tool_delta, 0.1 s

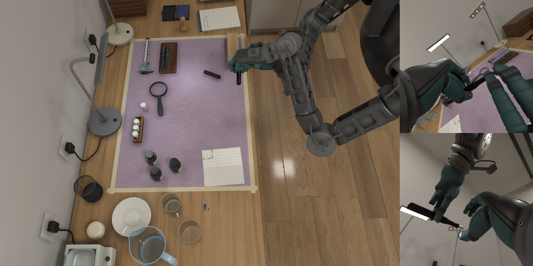R 126 990 849, -98 1 18, 3 -98 21, 48, tips 15 15 124, 24 78 125, 7 78 125, -10 40 66. L 80 986 788, -30 95 3, 95 30 -11, 12, tips 15 -32 124, 23 -59 125, 6 -59 125, -10 -43 56. Base. Camera 1243, -6 88 47, 100 7 0

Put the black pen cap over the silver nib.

R451505506504502500501t500500500i500500500m500500500r500500500 L500500500500500500488t501486496i499508498m500506497r500500500 B500500500
